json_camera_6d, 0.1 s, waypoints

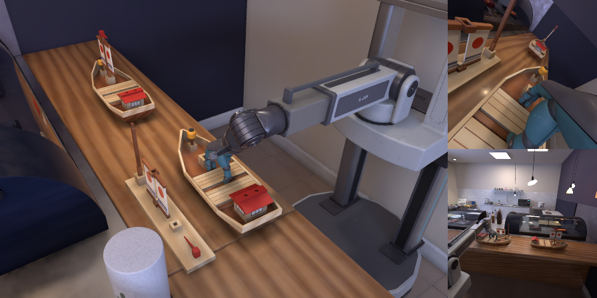R -16 66 1112, 1 81 59, -54 -49 68, 60, tips 15 9 122, 24 84 123, 6 84 123, -7 29 65, -17 31 57. Base. Camera 787, 0 -80 -60
{"arm": {"position": [-0.016, 0.066, 1.112], "rotation": [-0.840, 0.331, -0.429, -0.542, -0.492, 0.681], "gripper": 0.060, "thumb": [0.015, 0.009, 0.122], "index": [0.024, 0.084, 0.123], "middle": [0.006, 0.084, 0.123], "ring": [-0.007, 0.029, 0.065], "little": [-0.017, 0.031, 0.057]}, "base": [0.000, 0.000, 0.000]}

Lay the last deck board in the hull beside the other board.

{"arm": {"position": [-0.016, 0.064, 1.111], "rotation": [-0.845, 0.325, -0.425, -0.535, -0.504, 0.678], "gripper": 0.064, "thumb": [0.015, 0.005, 0.122], "index": [0.024, 0.084, 0.123], "middle": [0.006, 0.084, 0.123], "ring": [-0.007, 0.029, 0.064], "little": [-0.016, 0.030, 0.058]}, "base": [0.000, 0.000, 0.000]}
